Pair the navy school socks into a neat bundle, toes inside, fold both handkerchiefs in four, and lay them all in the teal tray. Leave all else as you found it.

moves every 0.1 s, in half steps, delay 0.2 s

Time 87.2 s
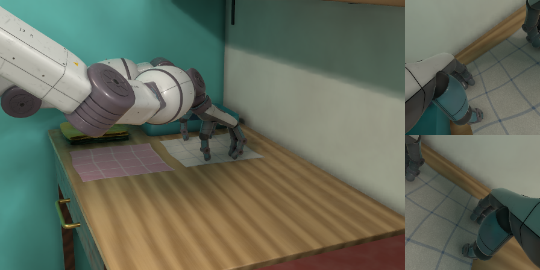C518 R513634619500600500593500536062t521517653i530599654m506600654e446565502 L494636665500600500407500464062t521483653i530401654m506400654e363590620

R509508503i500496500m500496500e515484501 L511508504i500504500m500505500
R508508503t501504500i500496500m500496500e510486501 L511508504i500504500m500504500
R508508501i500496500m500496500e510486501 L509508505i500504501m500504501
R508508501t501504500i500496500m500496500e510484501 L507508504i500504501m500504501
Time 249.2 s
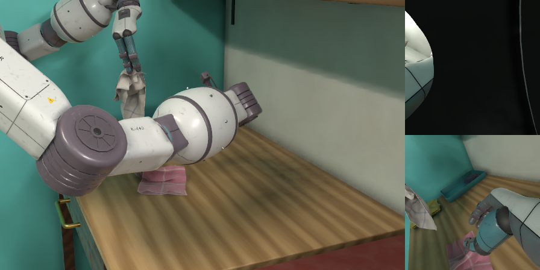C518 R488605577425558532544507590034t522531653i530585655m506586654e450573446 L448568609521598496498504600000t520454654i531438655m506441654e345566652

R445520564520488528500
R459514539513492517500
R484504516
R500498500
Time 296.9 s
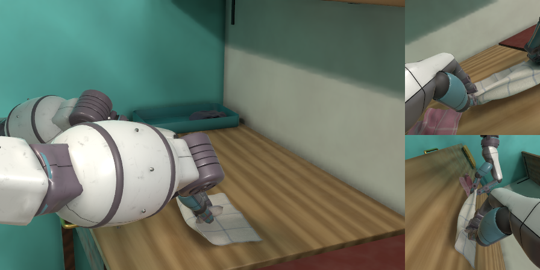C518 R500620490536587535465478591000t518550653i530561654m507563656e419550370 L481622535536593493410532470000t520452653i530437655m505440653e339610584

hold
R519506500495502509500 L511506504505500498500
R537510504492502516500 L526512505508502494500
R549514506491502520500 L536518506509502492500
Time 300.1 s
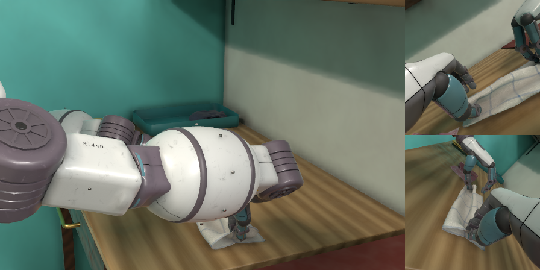C518 R519631493502598520476481595000t518550653i530561654m507563656e440557395 L499630538548588506415548479039t521472653i530413654m506412654e351607588

L502498501
hold
hold
hold
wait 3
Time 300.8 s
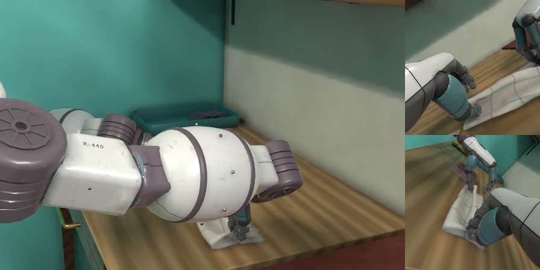C518 R519631493502598520476481595000t518550653i530561654m507563656e440557395 L500629538548588506415548479039t521472653i530413654m506412654e351607588

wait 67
L499500497497498508500t500497500i500502500m500502500
L495500496495496513500t500495500i500504500m500504500
L496496494494496517500t500495500i500504500m500504500
L496498494494496519500t500495500i500504500m500504500
L496498494495496520500t500496500i500504500m500504500
L496500494496496518500t500496500i500504500m500504500
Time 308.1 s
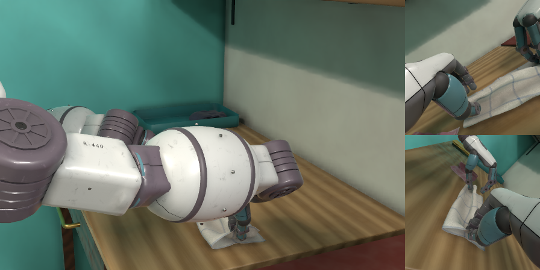C518 R519631493503598520476481595000t518550653i530561654m507563656e440557395 L499629538541591504412541476031t521467653i530417654m506416654e353607587

L498498495496498511500t500496500i500504500m500504500
L499498497t500496500i500504500m500504500
Lt500496500i500504500m500504500
Lt500496500i500504500m500504500
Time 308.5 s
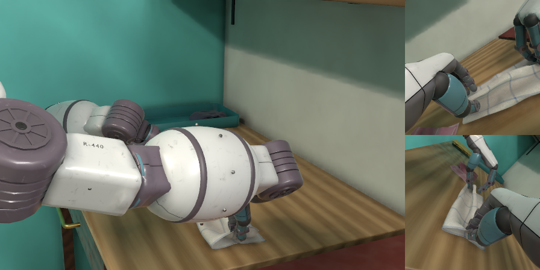C518 R519631493502598520476481595000t518550653i530561654m507563656e440557395 L498629536531595502409530473021t522462653i530421654m506421654e357606585

Lt500496500i500504500m500505500
Lt500496500i500505500m500505500
Lt499496500i500505500m500505500
Lt499495500i500505500m500505500
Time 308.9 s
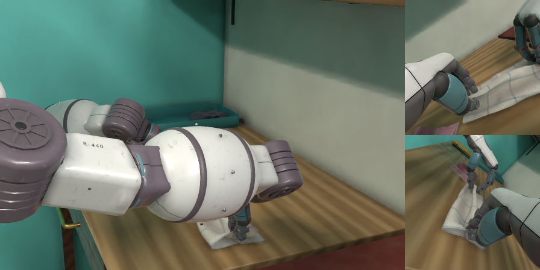C518 R519631493502598520476481595000t518550653i530561654m507563656e440557395 L498629536530595502408530473012t522458653i530426654m506426654e357606585

Lt500495500i500505500m500505500
L500498500501500498500t500495500i500505500m500505500
R496496499502500494500 L498492499506500489500t500494500i500506500m500505500e488502504
R494490498505500487500 L494488498510500478500t500496499i500507499m500506500e473504504
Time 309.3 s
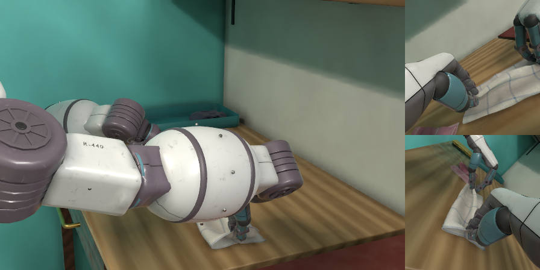C518 R519631493502598520476481595000t518550653i530561654m507563656e440557395 L498629536530595502408530473000t521452654i530432655m506433655e357606585

R491486495508500484500 L491486497512500472500t501488496i500508497m500504498e463508502
R489486496508500484500 L487484495512500470500t503473490i499518493m501509495e459510497
R489488494508500484500 L487488495512500470500t505459483i498525489m501513493e458510494
R492486497508500484500 L487488495513500468500t506457480i498528486m501514492e456510492
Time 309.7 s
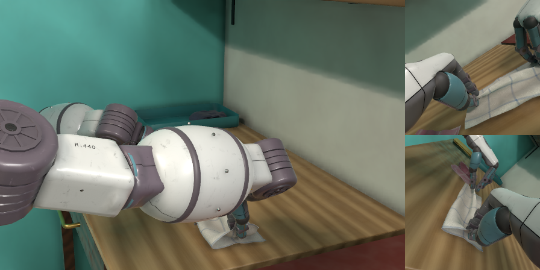C518 R518630493509597523475480595000t518550653i530561654m507563656e437557392 L498627536542591507413542475000t521454655i530435656m506436656e353607585

R493486496508500484500 L482494496512500470500
R491490497507500485500 L480498495512500472500
R494490498 L487498495508500482500
L494500498505500491500t507459481
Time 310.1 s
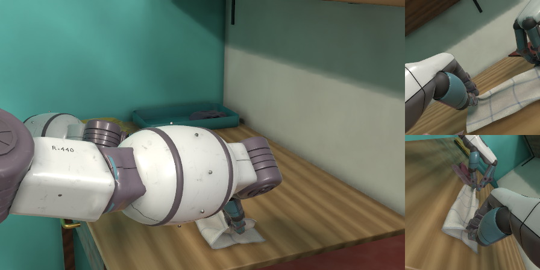C518 R517627492520594527472479594000t518550653i530561654m507563656e432556386 L495624536559580514423560479000t520451654i530434656m506436655e345609584

hold
hold
hold
hold
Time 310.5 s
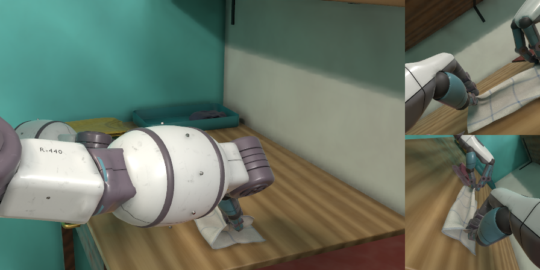C518 R516626492524593529472478593000t518550653i530561654m507563656e431556384 L494623535565574517428567482000t520450654i530434656m506436655e341610583

hold
hold
hold
hold
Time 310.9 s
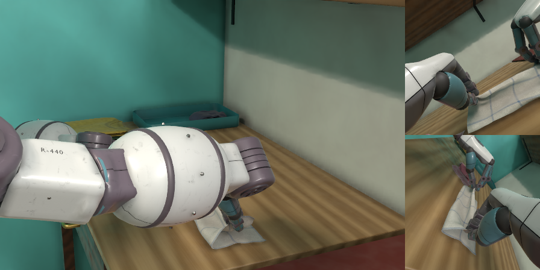C518 R516626492524593529472478593000t518550653i530561654m507563656e431556384 L494624536565574517428567482000t520450654i530433656m506436655e341610583

hold
R490498499 L489498496499500504500
R480496495 L475496492497500509500
R475494494 L468494489494500513500
R472494495 L468494489494500513500
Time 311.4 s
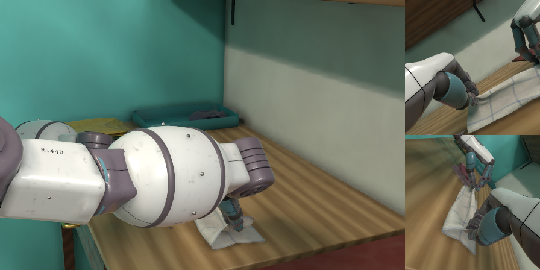C518 R516626492524593529472478593000t518550653i530561654m507563656e430556383 L494624536565574517428567482000t520450654i530433656m506436655e341610583

R474496495 L470496490494500513500e492500506
R478496497 L475498494495500513500
R492502499 L494502500496500511500
R506510502499500502500 L515510505497500509500
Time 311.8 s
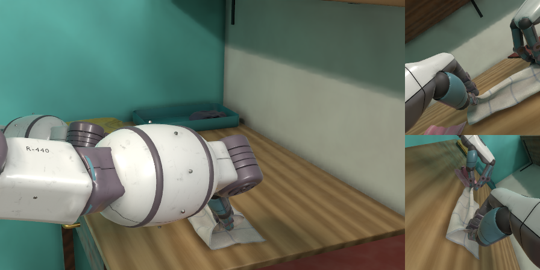C518 R511625491524593529472478593000t518550653i530561654m507563656e428555380 L487623533558581513422559479000t520450654i530433656m506435655e338610583

R516516503499500504500 L528514510497500508500
R520512505499500504500 L530512510497500508500
R520510505499500504500 L530508510497500508500
R520506505499500504500e519500519 L530504510496500507500
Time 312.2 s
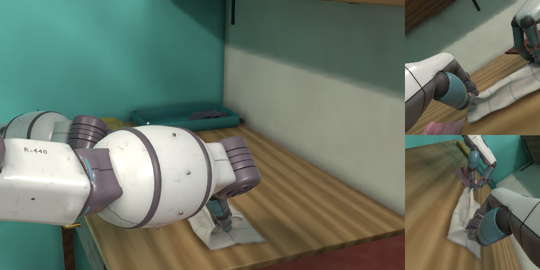C518 R510626491523593529472478593000t518550653i530561654m507563656e428555380 L487624533553584511419554478000t520450654i530433656m506435655e341610584

R519508506497500503500 L530506510496500507500
R521506507497500503500 L532504511497500508500i498529486
R521506505 L532504511497500508500
R520504505499500504500 L528502510497500508500e535492508
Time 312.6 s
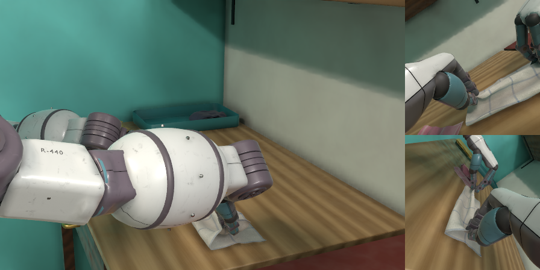C518 R514628492520594528472478594000t518550653i530561654m507563656e431556384 L494626536548587509416549476000t520450654i530433656m506435655e347609584

R514502503 L519498506
hold
hold
hold
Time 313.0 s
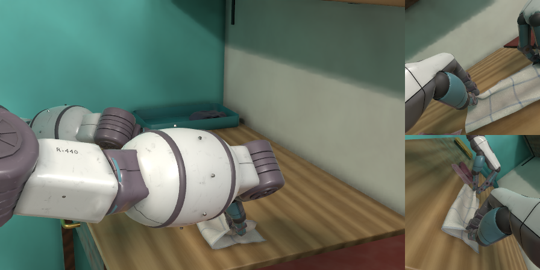C518 R518629493518595527473478594000t518550653i530561654m507563656e434557388 L499627537544589508414545475000t520450654i531434656m506435655e353607585

hold
hold
hold
hold
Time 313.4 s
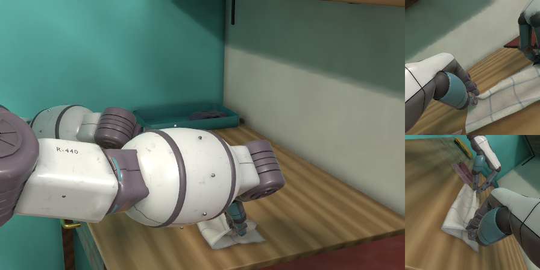C518 R518629493518595527473479594000t518550653i530561654m507563656e434557388 L499626537544589508414545475000t520450654i531434656m506435655e353607585

hold
R502490501501500498500 L501490503503500492500
R504484499502500494500 L505482504505500487500
R508480501503502492500 L512482508506500481500
R510484501503500492500 L518490508508500482500
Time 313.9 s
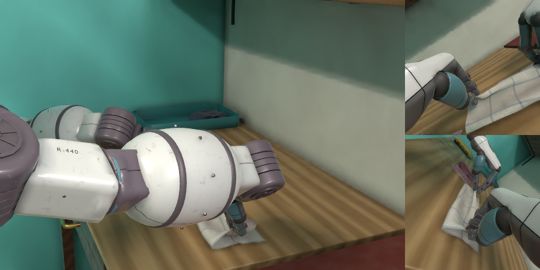C518 R518628493518595527473479594000t518550653i530561654m507563656e434557388 L499626538545589509415546476000t520450654i531434656m506435655e353607585

R516486503504500493500 L524500510508500482500
R520492505504500493500 L527504509508500482500
R521498505503500492500 L526508511509500480500
R519502506502500494500 L521510507508500482500
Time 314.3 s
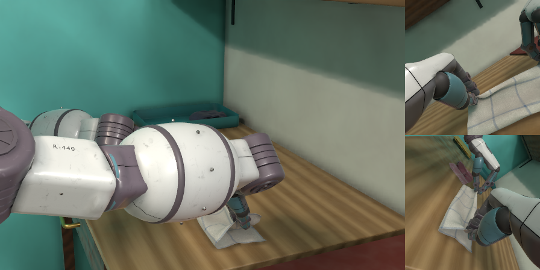C518 R520625493523593529472478593000t518550653i530561654m507563656e433556387 L503623539556582513421557478000t520450654i531434656m506435655e351608584

R514508503499500502500 L513516505503500491500
R503518499497500509500 L506522502497500501500
R496520499493500515500 L500522500496500507500
R492522497492500516500 L496522501497500509500e506498508
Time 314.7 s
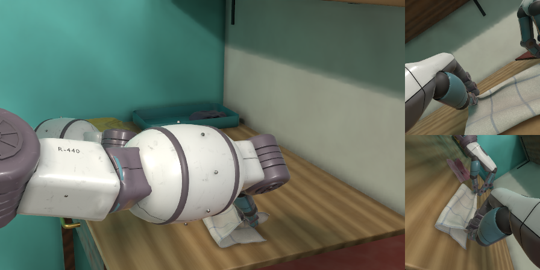C518 R524625494526592530471477593000t518550653i530561654m507563656e434558389 L507624541564575517427566481000t520450654i531434656m506435655e351608582

R490518499492500516500 L492522497497500509500
R485518495492500516500 L488520498497500509500
R482512496492500516500 L485516495497500509500
R483510494493500515500 L483512494497500509500
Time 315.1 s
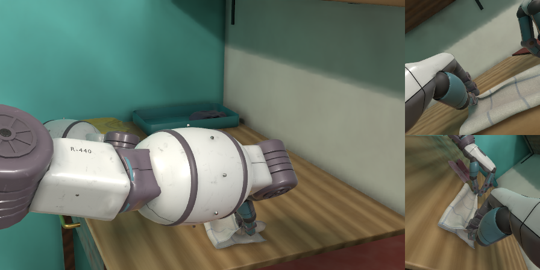C518 R523629493515595526473479594000t518550653i530561654m507563656e437558392 L507630541560579515424562479000t520450654i531434656m506435655e352608583

R488508498494500511500
L494502498
L500500500
hold
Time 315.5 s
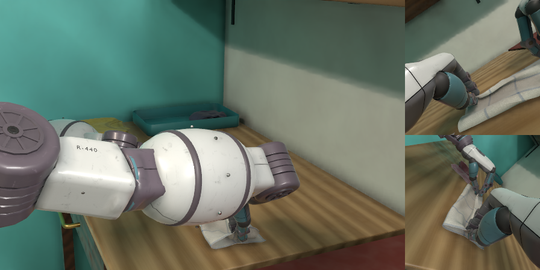C518 R519632493507597522475480595000t518550653i530561654m507563656e439558394 L504632540555582513421557478000t520450654i531434656m506435655e351608583

hold
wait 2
R500498500
hold
hold
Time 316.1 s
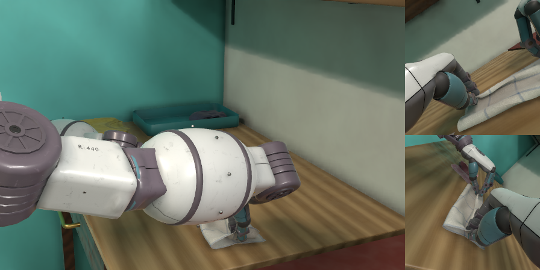C518 R519632493506598521476481595000t518550653i530561654m507563656e439558394 L504633540555582513421557478000t520450654i531434656m506435655e351608583

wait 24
L496500499
L492500499
L488500498
Rt508535483 L489498496t506461481i497528487
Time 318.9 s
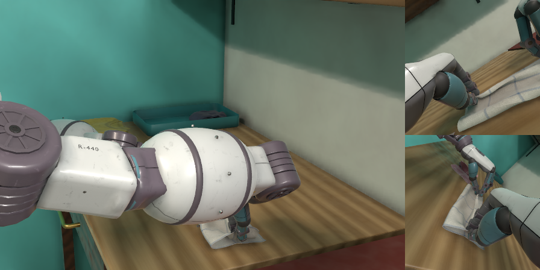C518 R519631493506598521476481595000t518550653i530561654m507563656e439558394 L504632540555582513421557478000t520450654i531434656m506435655e350608582

R501498498t506524490i499488495m499494495 Lt505473488i498518492m501506495
R501498496t504501497i500506499m498509497 L498496499t503498496i499498498m500492498
R502498494t503484500i500519501m499519499 L502494501t502515499i499484500m500486499
R502498494t504481501i501522500m500519500 L502494501t501518500i498479500m500483500
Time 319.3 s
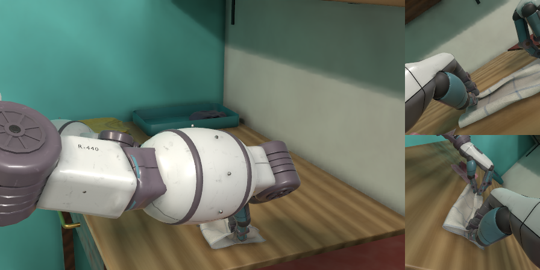C518 R519631493506598521476481595000t518550653i529561654m507563656e439558394 L502632539555582513421557478000t520450654i531434656m506435655e349609582

R502498494t502483502i501518500m500512501e502492494 L502494501t500517501i499486499m500488501
R502496494t500494501i500507500m500504500 L502494501t500507501i500496499m500495501
R502496494i500501500 L502494501i500501500
R502496494i500498500 L502494501t500499500m500501500
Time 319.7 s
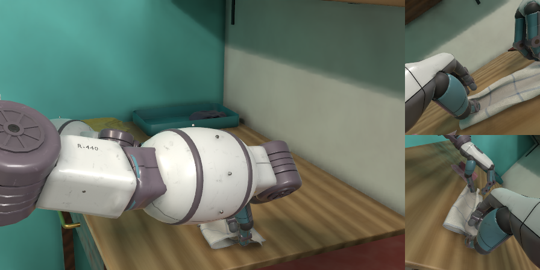C518 R519631492505598521476481595026t522535653i530581655m506582654e439557393 L502631539555582513421557478026t521464653i530417655m506419654e349609582

R504498495t500501500 L502494501
R504492493500502500500t500499500i500501500m500501500 L502490501499502502500t500501500i500499500m500499500
R504470489500510500500t500495500i500505500m500505500 L500474500499508510500t500505500i500495500m500495500e519488530
R505444480497520501500t500492500i500508500m500508500 L499456497501514517500t500508500i500492500m500492500e535480548
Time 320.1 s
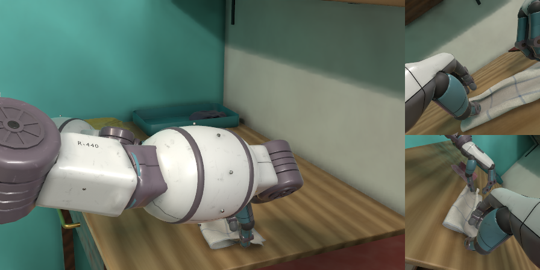C518 R520630490505598521476481595031t521532654i530583655m506584654e439556393 L502630540555582513421557478031t521468653i530416655m506417654e350609583

R505432472496524501500t500492500i500508500m500508500 L498444495501516522500t500508500i500492500m500492500e545474555
R501436465495526502500 L492448491500518525500
R502442456497526503500 L489448488500518525500
R505446453497524501500 L488452485499518523500
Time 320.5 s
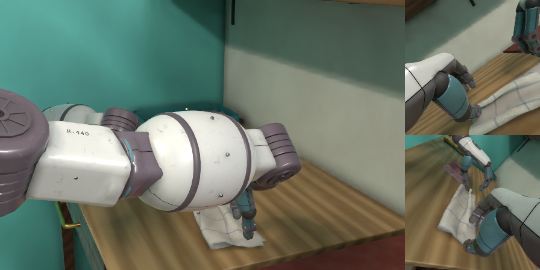C518 R521621487507598519486482597046t521525654i530591655m506591654e437551386 L502623539548587509414549484046t521475653i530409655m506409655e355606590

R502468469499514502500 L489470488499512516500
R500488487500506500500
hold
R501500503500500500500
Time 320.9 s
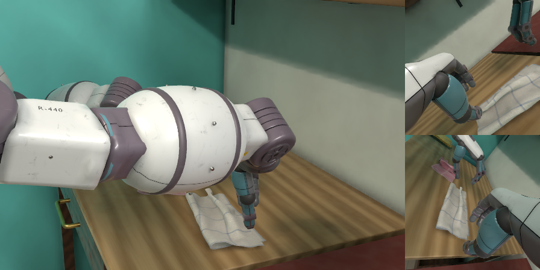C518 R521611478509598515502485599050t521523654i530593655m506593654e433543377 L499614536536593504407536494050t521477653i530407655m506407655e363601597

hold
hold
R500492481499514502500 L504500493504508512500t500501500i500499500m500499500
R500484464496528505500t500496500i500504500m500504500 L511500485506516525500t500504500i500496500m500496500
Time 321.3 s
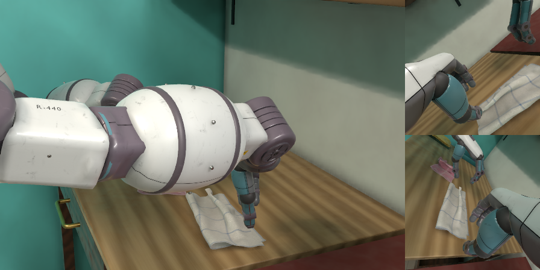C518 R521611479509598515502484599050t521523654i530593655m506593654e433543377 L499614536535594504407535494050t521477653i530407655m506407655e363601597

R499480453496536507500t500494500i500506500m500506500 L517496480508520532500t500506500i500494500m500494500
R496484454496536507500 L513502479505522534500
R495486454496536505500 L513502481504524533500
R492482455496536505500e474450459 L515500482500526530500
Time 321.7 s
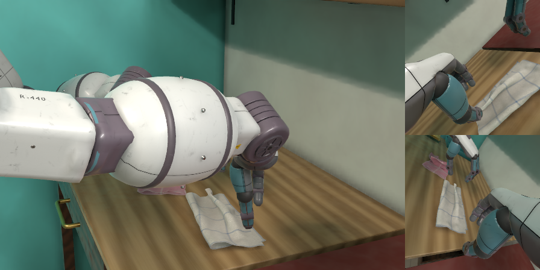C518 R521608473508599512518487598057t521520654i530597655m506597655e430539371 L500614534523597505403523504057t521480653i530403655m506403655e372597599

R488486456496536505500e475450462 L513500481499530527500
R488488456496536505500 L512504483498532525500
R484492454496534507500 L510506484497534520500
R483490456496534507500 L510506482497536516500
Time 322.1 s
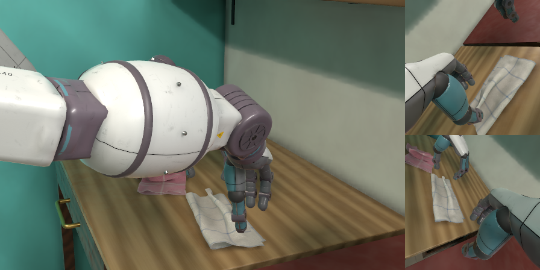C518 R520605464506600508542491590062t521517654i530599655m506599654e425529363 L502615530503600505402502522062t521483653i530401655m506401655e385590600

R481492456496536505500 L510506482494538511500
R476496458494536504500 L510508482493538508500
R474496457494536506500 L508508484494538504500
R475498462496534507500 L508508484496538501500
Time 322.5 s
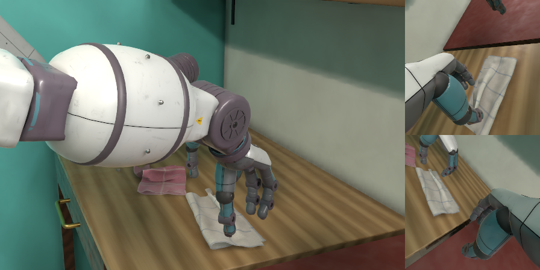C518 R516604455503600504563495577062t521517654i530599655m506599654e420522357 L503616526493600504411492545062t521483653i530401655m506401655e394584601

R486498474497522503500 L508510484495538496500
R493500489 L506510483496538494500
L506510483498538493500
L505512485498538493500
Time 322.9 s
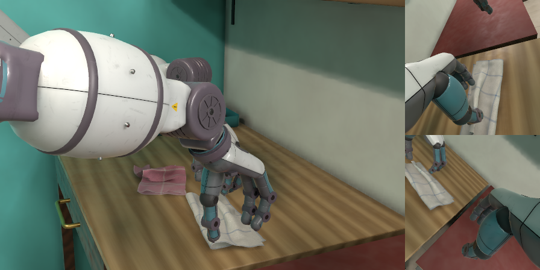C518 R512604448500600500578500563062t521517654i530599655m506599654e415516353 L505618523492600503424492565062t521483653i530401655m506401655e398580601

L505512485499538491500
L505512485499538491500
L505512485501538490500
L505512487501536490500
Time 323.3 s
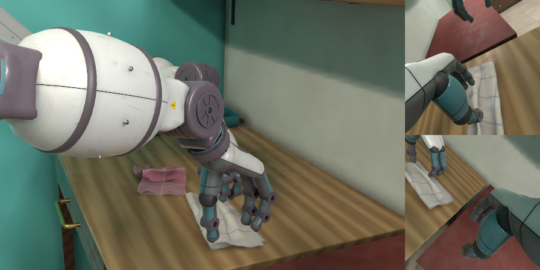C518 R512604447500600500579500562062t521517654i530599655m506599654e415515353 L506620520498600503444496583062t521483653i530401655m506401655e401578601

L503508491500522494500
L501502496
L500500500500502500500
hold
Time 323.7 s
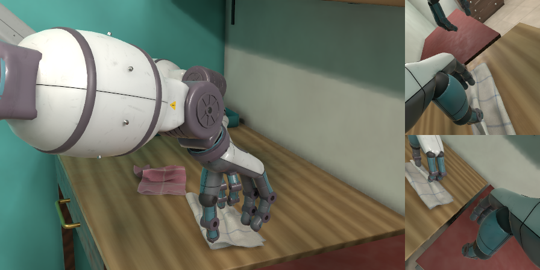C518 R512604447500600500579500562062t521517654i530599655m506599654e415515353 L507622517506600503467499594062t521483653i530401655m506401655e404576600

hold
hold
L498538499497510508500
L497568497497520514500
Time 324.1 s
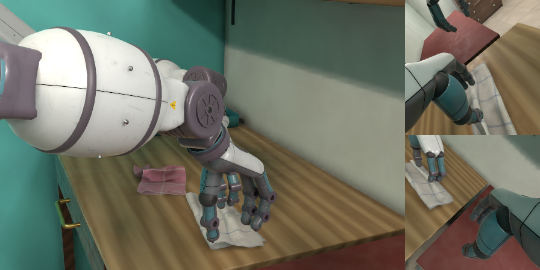C518 R512603447500600500579500562062t521517654i530599655m506599654e415515353 L507622517506600503468499595062t521483653i530401655m506401655e404576600

L497568497497518514500
L501536498
L500518500
L497516501
